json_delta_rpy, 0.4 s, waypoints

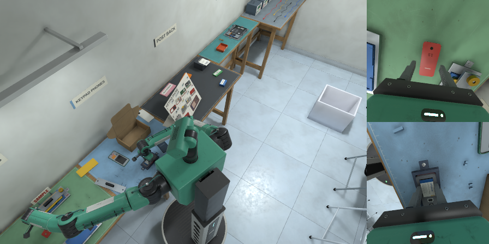R 448 92 34, -1 -1 -100, 96 27 -1, 34. L 449 837 47, -1 0 -100, 89 45 0, 63. Base. Camera -413 391 1622, 49 -37 -79, -62 -78 -2

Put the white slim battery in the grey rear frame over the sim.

{"right": {"position": {"x": -0.1, "y": 0.2, "z": 0.2}, "rotation": {"roll": 0.0, "pitch": 0.1, "yaw": 0.5}, "grip": 0.38}, "left": {"position": {"x": 0.2, "y": 0.0, "z": -0.1}, "rotation": {"roll": 0.0, "pitch": -0.2, "yaw": -0.1}}, "base": {"forward": 0.0, "left": 0.2, "turn_left": 0.0}}
